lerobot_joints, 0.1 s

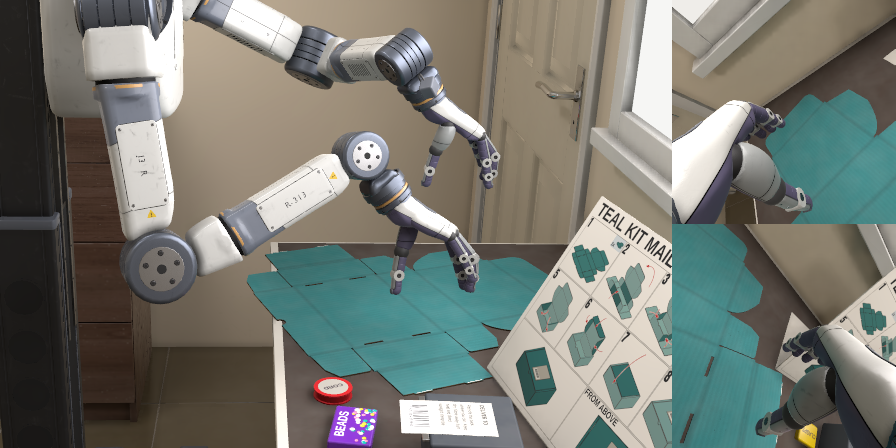R joints 5 14 -13 116 -2 -82 9, 507 -223 116, 4 -19 -98, 100 7 2, 90, tips 15 -3 125, 21 101 126, 4 103 125, -12 101 122, -28 101 104. L joints 60 14 -69 94 28 -92 71, 581 -12 210, -4 -1 -100, -100 -7 4, 90, tips 15 3 125, 21 -101 126, 4 -103 125, -12 -101 122, -28 -101 104. Torso joints 767. Base. Camera 239 -1583 720, 9 93 -35, 100 -8 3
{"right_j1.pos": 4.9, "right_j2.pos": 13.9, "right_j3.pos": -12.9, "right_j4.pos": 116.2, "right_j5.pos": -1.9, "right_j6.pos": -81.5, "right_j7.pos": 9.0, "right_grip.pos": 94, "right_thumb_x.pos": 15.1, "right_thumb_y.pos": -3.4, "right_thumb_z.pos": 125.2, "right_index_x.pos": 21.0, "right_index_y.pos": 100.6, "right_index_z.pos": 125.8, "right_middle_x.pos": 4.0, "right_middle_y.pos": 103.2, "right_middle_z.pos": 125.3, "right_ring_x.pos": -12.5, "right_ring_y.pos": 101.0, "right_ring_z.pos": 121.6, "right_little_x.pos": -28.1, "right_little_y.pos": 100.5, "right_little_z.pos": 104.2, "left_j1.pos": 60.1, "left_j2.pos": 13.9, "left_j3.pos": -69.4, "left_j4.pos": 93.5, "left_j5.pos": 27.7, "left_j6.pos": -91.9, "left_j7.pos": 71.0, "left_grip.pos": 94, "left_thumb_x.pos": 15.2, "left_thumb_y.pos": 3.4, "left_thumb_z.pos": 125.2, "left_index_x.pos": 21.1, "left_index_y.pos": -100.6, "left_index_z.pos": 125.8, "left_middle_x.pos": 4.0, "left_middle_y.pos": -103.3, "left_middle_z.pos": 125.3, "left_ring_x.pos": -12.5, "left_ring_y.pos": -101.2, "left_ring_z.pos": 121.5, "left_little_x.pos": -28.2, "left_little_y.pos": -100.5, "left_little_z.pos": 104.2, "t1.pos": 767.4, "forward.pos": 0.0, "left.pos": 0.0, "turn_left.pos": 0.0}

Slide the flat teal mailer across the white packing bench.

{"right_j1.pos": 9.2, "right_j2.pos": 14.6, "right_j3.pos": -17.6, "right_j4.pos": 109.7, "right_j5.pos": -6.5, "right_j6.pos": -82.0, "right_j7.pos": 5.9, "right_grip.pos": 86, "right_thumb_x.pos": 15.1, "right_thumb_y.pos": -2.7, "right_thumb_z.pos": 124.6, "right_index_x.pos": 21.0, "right_index_y.pos": 94.2, "right_index_z.pos": 125.2, "right_middle_x.pos": 4.0, "right_middle_y.pos": 93.3, "right_middle_z.pos": 125.3, "right_ring_x.pos": -12.5, "right_ring_y.pos": 96.0, "right_ring_z.pos": 121.6, "right_little_x.pos": -27.7, "right_little_y.pos": 95.4, "right_little_z.pos": 107.3, "left_j1.pos": 55.3, "left_j2.pos": 20.0, "left_j3.pos": -69.4, "left_j4.pos": 101.0, "left_j5.pos": 27.2, "left_j6.pos": -93.8, "left_j7.pos": 74.6, "left_grip.pos": 89, "left_thumb_x.pos": 15.2, "left_thumb_y.pos": 2.6, "left_thumb_z.pos": 124.7, "left_index_x.pos": 21.0, "left_index_y.pos": -96.7, "left_index_z.pos": 125.2, "left_middle_x.pos": 4.0, "left_middle_y.pos": -98.3, "left_middle_z.pos": 125.3, "left_ring_x.pos": -12.5, "left_ring_y.pos": -96.2, "left_ring_z.pos": 121.6, "left_little_x.pos": -27.6, "left_little_y.pos": -96.0, "left_little_z.pos": 107.0, "t1.pos": 767.2, "forward.pos": 0.0, "left.pos": -0.1, "turn_left.pos": 0.0}
